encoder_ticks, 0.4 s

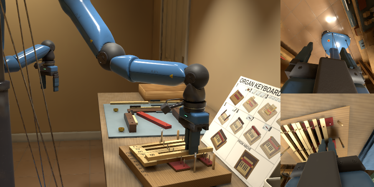R joints 90 35 56 0 -91 -57, 79 -771 937, 0 0 -100, -55 -83 0, 11. L joints 0 -13 123 0 -109 0, 344 216 956, 0 0 -100, 0 -100 0, 94. Torso joints 806. Base. Camera -739 -1146 1300, 80 56 -21, 57 -82 2
3073,2443,2685,2048,1017,1404,11,2049,1897,3444,2048,803,2047,94,806,0,0,2048

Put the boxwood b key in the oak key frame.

3073,2447,2664,2048,1034,1404,0,2048,1897,3444,2048,803,2048,94,806,0,0,2048
